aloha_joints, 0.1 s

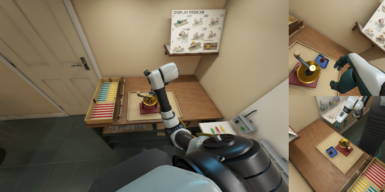R joints 23 13 122 -7 -113 27, 449 -331 1107, 0 0 -100, 84 -54 0, 39, tips 14 20 124, 24 73 125, 6 74 125, -10 40 66, -21 39 60. Torso joints 450. Camera 63 -36 1551, 61 -27 -74, -41 -91 0
[0.405, 0.225, 2.131, -0.122, -1.972, 0.465, 0.40, 0.014, 0.020, 0.124, 0.024, 0.073, 0.125, 0.006, 0.074, 0.125, -0.010, 0.040, 0.066, -0.021, 0.039, 0.060, 0.450]

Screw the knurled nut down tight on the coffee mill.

done
